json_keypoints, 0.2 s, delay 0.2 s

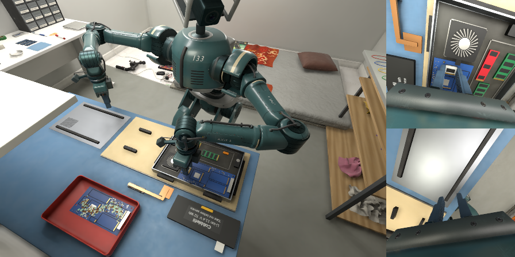R 400 -238 91, 1 0 -100, -51 -86 -1, 30. L 414 241 36, 0 1 -100, -97 -26 -1, 25. Base. Camera 688 481 637, -54 -42 -73, -62 78 0
{"right": {"points": [399.1, -238.2, 211.3, 413.2, -216.3, 91.5, 387.6, -259.3, 91.1]}, "left": {"points": [413.0, 240.2, 156.4, 391.9, 235.0, 36.3, 435.3, 246.8, 36.6]}, "base": [0.0, 0.0, 0.000]}

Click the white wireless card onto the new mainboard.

{"right": {"points": [399.9, -237.9, 211.3, 413.8, -216.0, 91.5, 388.3, -259.0, 91.2]}, "left": {"points": [413.4, 240.9, 155.5, 384.7, 233.8, 35.4, 442.6, 249.4, 35.6]}}
